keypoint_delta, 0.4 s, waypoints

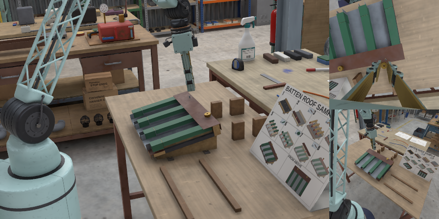R 79 637 1802, 13 99 -6, 9 5 99, 23. Base. Camera 816, -2 38 92, 100 6 0

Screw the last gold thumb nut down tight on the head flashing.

R492500497515499516496499498 B500500500
